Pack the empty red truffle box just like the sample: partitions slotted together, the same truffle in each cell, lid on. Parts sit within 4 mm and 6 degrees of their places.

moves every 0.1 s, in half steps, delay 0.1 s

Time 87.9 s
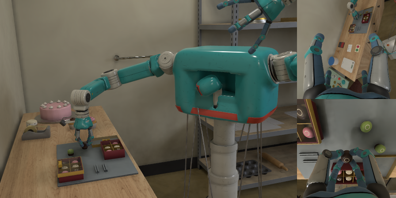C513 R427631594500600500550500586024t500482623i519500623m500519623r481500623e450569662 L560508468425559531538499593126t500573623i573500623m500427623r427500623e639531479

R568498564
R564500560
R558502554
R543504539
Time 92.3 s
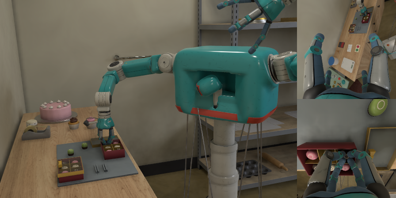C513 R444639611500600500550500587011t500488622i512500622m500512622r489500622e456564678 L560508468425559531538499593126t500573623i573500623m500427623r427500623e639531479

R500488500r498500501
R502480502
R502476502
R500484500
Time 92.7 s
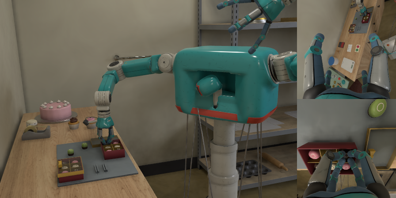C513 R444636610500600500550500587013t500487624i513500623m500513623r487500623e455562679 L560508468425559531538499593126t500573623i573500623m500427623r427500623e639531479

hold
hold
hold
R501486508t500496500i503500500m500503500r497500500
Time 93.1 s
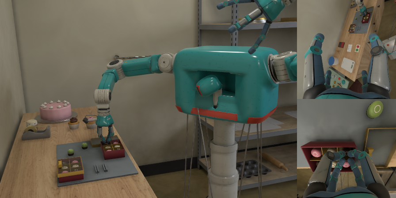C513 R444635610500600500550500587013t500487624i513500623m500513623r487500623e455561679 L560508468425559531538499593126t500573623i573500623m500427623r427500623e639531479

R499478516t500489500i510500500m500510500r490500500
R496476536500498500500
R494480555
R492484563498498500500
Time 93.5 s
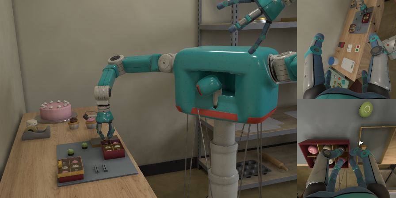C513 R443631618500600500549499587031t500477624i521500623m500522623r478500623e457552684 L560508468425559531538499593126t500573623i573500623m500427623r427500623e639531479

R492488559
R493494545
R496500526
R499502514
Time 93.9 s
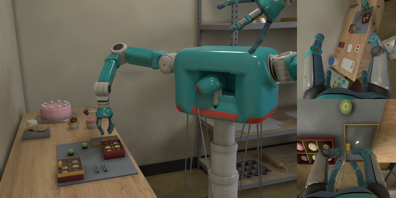C513 R442630627500600500549500587033t500477624i523500623m500523623r477500623e460540687 L560508468425559531538499593126t500573623i573500623m500427623r427500623e639531479

R500500506
hold
hold
hold
R502510500500498502500
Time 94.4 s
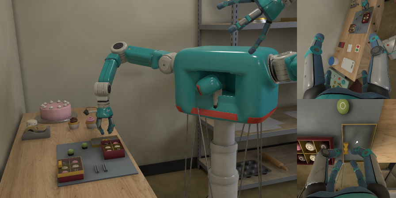C513 R442630628500600500549500587033t500477624i523500623m500523623r477500623e460539687 L560508468425559531538499593126t500573623i573500623m500427623r427500623e639531479

R502524500
R502536500
R502542500t500506500i495500500m500495500r504500500
R502536500500500500500m500494500r505500500
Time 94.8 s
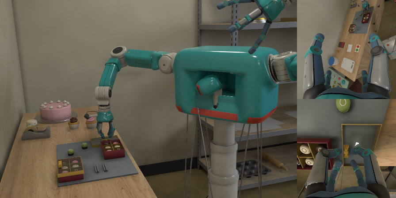C513 R442638627500600500548500588032t500477624i522500623m500523623r477500623e460548688 L560508468425559531538499593126t500573623i573500623m500427623r427500623e639531479

R502526500t500506500i495500500r505500500
R500512500t500506500i494500500m500494500r505500500
R500502502t500506500i494500500m500494500r505500500
Rt500506500i494500500m500494500r506500500
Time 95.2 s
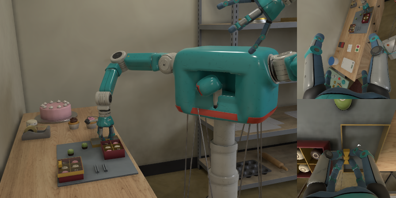C513 R442641627499600500548501588019t500484624i516500624m500517624r483500624e460551687 L560508468425559531538499593126t500573623i573500623m500427623r427500623e639531479

Rt500502499i493500499m500493499r506500499
Ri492500499m500492499r507500499
Ri496500498m500491498r507500499
Rr508500499
Ri497500498m500496498r509500498
Rm500496498r510500498
Rr510500498
Rr511500498
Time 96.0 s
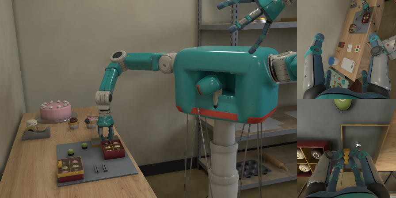C513 R442641627500600500548500588017t500485624i515500625m500515625r486500626e460551687 L560508468425559531538499593126t500573623i573500623m500427623r427500623e639531479

Rt500504498i494500497m500492496r509500495
Rt500507497i488500495m500487494r514500493
R500504504502500500500t500510495i483500492m500482491r519500489
Rt500511495i483500491m500481490r520500489
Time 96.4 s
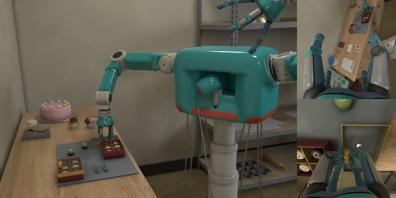C513 R442641627500600500548500588015t500486623i515500624m500514625r487500626e460551687 L560508468425559531538499593126t500573623i573500623m500427623r427500623e639531479

Rt500510495
hold
R502500502
R502486502
R500468502500502500500
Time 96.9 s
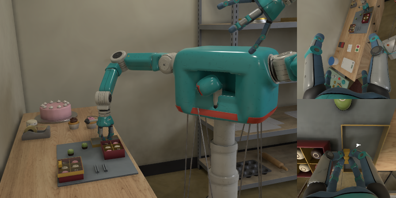C513 R442641627500600500548500588014t500486623i514500624m500514625r487500625e460550687 L560508468425559531538499593126t500573623i573500623m500427623r427500623e639531479

R500458502500506500500
R500458500500512500500
R500462498500524500500
R500466496500532498500
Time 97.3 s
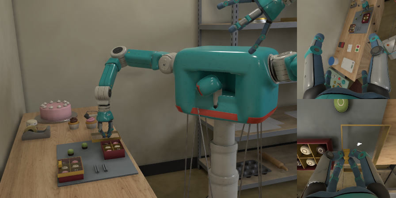C513 R442633627500600500554500584014t500486623i514500624m500514625r487500625e460542687 L560508468425559531538499593126t500573623i573500623m500427623r427500623e639531479

R499468492502536498500
R501472488502538498500
R501476482500538498500
R501480478502536498500
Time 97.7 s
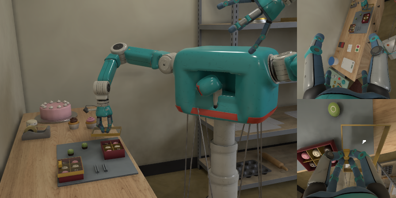C513 R442627625502600501575498566014t500486623i514500624m500514625r487500625e460540686 L560508468425559531538499593126t500573623i573500623m500427623r427500623e639531479

R500486474502536498500
R500492472502536498500
R502494472500536498500
R502496472500536498500
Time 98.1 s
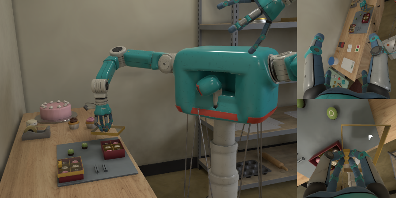C513 R442624619504600501590496542014t500486623i514500624m500514625r487500625e458547684 L560508468425559531538499593126t500573623i573500623m500427623r427500623e639531479

R500498472502536498500
R500498470502536500500
R502498470502536500500
R502498472500536498500
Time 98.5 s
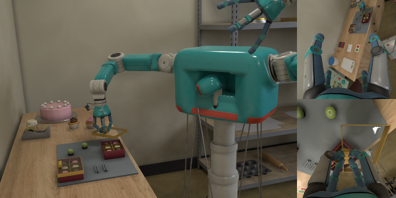C513 R442624612505600500599495516014t500486623i514500624m500514625r487500625e455555680 L560508468425559531538499593126t500573623i573500623m500427623r427500623e639531479

R502498472500538498500
R500498472502538498500
R500500470502536498500
R502502472500536498500
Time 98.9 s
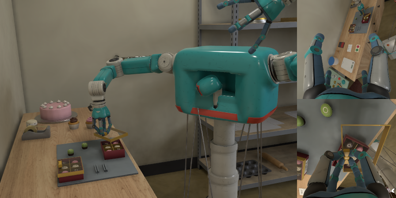C513 R442624606507600499599493487014t500486623i514500624m500514625r487500625e454560675 L560508468425559531538499593126t500573623i573500623m500427623r427500623e639531479

R502506474500536500500i484501492r520501489
R501512478502536500500
R501516482502534498500i484501492r520501489
R501518490500530498500i484501492r520501489
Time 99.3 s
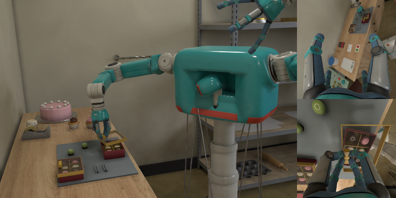C513 R442627600508600498591492460014t500486623i514500624m500514625r487500625e453566671 L560508468425559531538499593126t500573623i573500623m500427623r427500623e639531479

R502510496500518500500i484501492r520501489
R502502500500506500500i484501492r520501489
Rt500509496i484501492r520501489
Ri484501492r520501489
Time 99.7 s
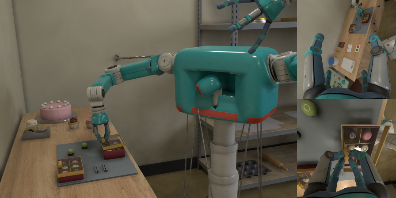C513 R442629599508600497586492450014t500486623i514500624m500514625r487500625e453567671 L560508468425559531538499593126t500573623i573500623m500427623r427500623e639531479

Ri484501492r520501489
Ri484502492r520502489
Ri484502492r520502489
Ri484502492r520502489
Ri484502492r520502489
R500498502498500502500i484502492r520502489
R500498502496500502500i484502492m499481490r520502489
R500500502496502502500i484502492m499481490r520502489
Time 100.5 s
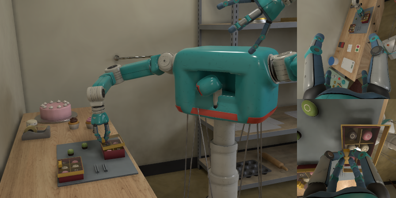C513 R442629599507600496586492450014t500486623i514500624m500514625r487500625e453567672 L560508468425559531538499593126t500573623i573500623m500427623r427500623e639531479

R502504500i484502492m499482490r520502489
R504506498i484502492m499482490r520502489
R504506500i484502492m499482490r520502489
R504504500i484502492m499482490r520502489
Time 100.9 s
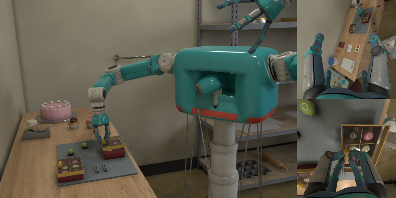C513 R443631599506600495586492450014t500486623i514500624m500514625r487500625e453568672 L560508468425559531538499593126t500573623i573500623m500427623r427500623e639531479

R504504500i484502492m499482490r520502489
R504504500500498502500i484502492m499482490r520502489
R502506500500498504500i484502492m499482490r520502489
R502506500502500506500i484502492m499482490r520502489
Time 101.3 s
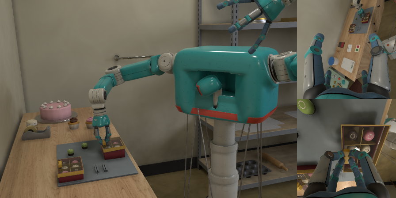C513 R443633599505600495587493450014t500486623i514500624m500514625r487500625e454569671 L560508468425559531538499593126t500573623i573500623m500427623r427500623e639531479

R502506500503500508500i484502492m499482490r520502489
R502506500503500508500i484502492m499482490r520502489
R502506502503500508500i484502492m499482490r520502489
Ri484502492m499482490r520502489
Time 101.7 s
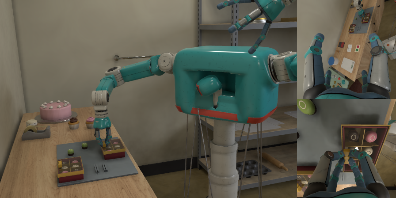C513 R443635599499600497587499450014t500486623i514500624m500514625r487500625e453570671 L560508468425559531538499593126t500573623i573500623m500427623r427500623e639531479

Ri484502492m499482490r520502489
Ri484502492m499482490r520502489
Ri484502492m499482490r520502489
Rt500507497i488502494m499486493r516502492
Rt500502499i496501498m500495498r505501498
Rt500499500i501500500m500501500r499500500
Rt500498500i502500500m500502500r498500500
Rt500497500i503500500m500503500r497500500
Rt500497500i503500500r497500500
Rt500497500i503500500m500503500r497500500
Ri503500500r497500500
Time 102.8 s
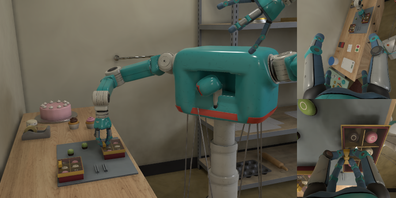C513 R443635599499600498587500450022t500482624i518500624m500517625r484500625e454570671 L560508468425559531538499593126t500573623i573500623m500427623r427500623e639531479

Rm500503500
R502492500i501500500
R502484500t500497500i503500500m500507499r492500499
R500472500500500502500t500489499i510500499m500512498r486500498
R500460500498500504500t500487499i513500499m500513498r486500498
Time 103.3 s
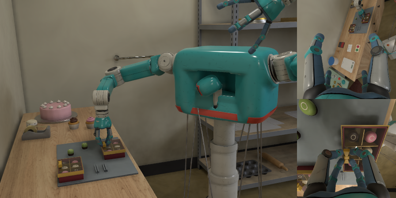C513 R443633599499600498587500450028t500480624i520500624m500521624r480500625e453568671 L560508468425559531538499593126t500573623i573500623m500427623r427500623e639531479

R500450502491500515500i510500499m500510499r490500499
R502444504486500525500m500505500
R500440502484500529500t500499500
R498438500482502531500
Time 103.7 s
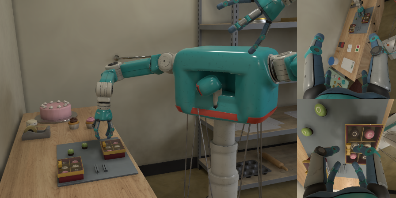C513 R443622599485598490586508450050t500468623i531500623m500532623r468500623e454559676 L560508468425559531538499593126t500573623i573500623m500427623r427500623e639531479

R496440498482502531500
R496442498484500531500
R494450498486500525500r501500500
R496464498489500519500
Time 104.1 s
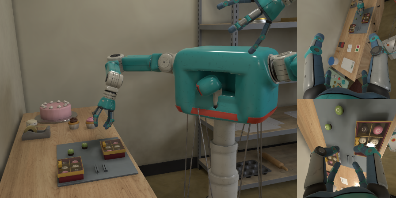C513 R442609598463590478583521448050t500468623i532500623m500532623r468500623e456550681 L560508468425559531538499593126t500573623i573500623m500427623r427500623e639531479

R498478498
R500492500498500504500
hold
hold
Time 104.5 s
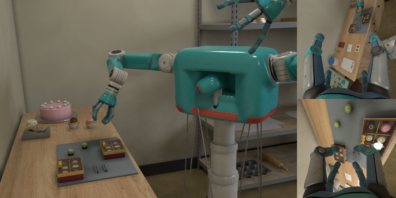C513 R441606597457587475581525447050t500468623i532500623m500532623r468500623e456548682 L560508468425559531538499593126t500573623i573500623m500427623r427500623e639531479

hold
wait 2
R498498502
hold
hold
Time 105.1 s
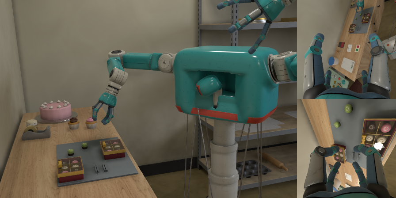C513 R441606598457587475581525447050t500468623i532500623m500532623r469500623e456548682 L560508468425559531538499593126t500573623i573500623m500427623r427500623e639531479

hold
hold
hold
hold
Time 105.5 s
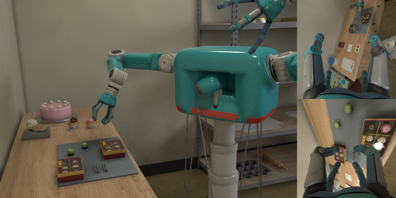C513 R441606598457587475581525447050t500468623i532500623m500532623r469500623e456548682 L560508468425559531538499593126t500573623i573500623m500427623r427500623e639531479

hold
hold
hold
hold
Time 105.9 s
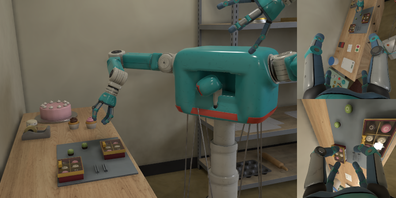C513 R441606598457587475581525447050t500468623i532500623m500532623r469500623e456548682 L560508468425559531538499593126t500573623i573500623m500427623r427500623e639531479

done
